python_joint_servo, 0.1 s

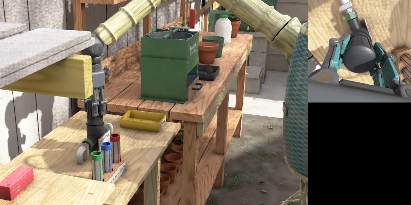R joints 126 19 33 87 -46 -59 -2, 843 -155 158, -1 -2 -100, -62 79 -1, 51. Torso joints 655. Camera 504 1356 731, 8 -94 -34, -100 -8 1
arm.servo_j([2.207, 0.336, 0.575, 1.511, -0.802, -1.026, -0.040])
arm.gripper.move(0.051)
torso.move(0.655)

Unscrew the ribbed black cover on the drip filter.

arm.servo_j([2.168, 0.386, 0.660, 1.506, -0.879, -1.073, -0.461])
arm.gripper.move(0.041)
